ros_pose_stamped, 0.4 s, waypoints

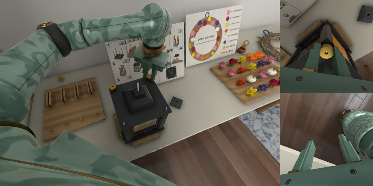R 300 -370 201, 0 0 -100, -99 12 0, 48. L 467 129 204, -1 1 -100, -13 -99 0, 23. Base. Head 24 55. Camera 143 28 574, 52 23 -82, 40 -92 0
right_pose: {position: {x: 0.3004, y: -0.3699, z: 0.2009}, orientation: {x: -0.662, y: 0.749, z: -0.001, w: 0.003}}
right_gripper: {position: 0.0482}
left_pose: {position: {x: 0.4665, y: 0.1290, z: 0.2043}, orientation: {x: -0.998, y: 0.063, z: 0.007, w: 0.003}}
left_gripper: {position: 0.0234}
base: {forward: 0.0000, left: 0.0000, turn_left: 0.000}
head: {pan: 0.413, tilt: 0.964}

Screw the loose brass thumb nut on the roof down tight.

right_pose: {position: {x: 0.3003, y: -0.3699, z: 0.2016}, orientation: {x: -0.662, y: 0.749, z: -0.005, w: 0.001}}
left_pose: {position: {x: 0.4672, y: 0.1297, z: 0.2051}, orientation: {x: -0.876, y: 0.482, z: 0.000, w: -0.006}}
left_gripper: {position: 0.0176}
base: {forward: -0.0001, left: -0.0005, turn_left: 0.000}
head: {pan: 0.413, tilt: 0.962}
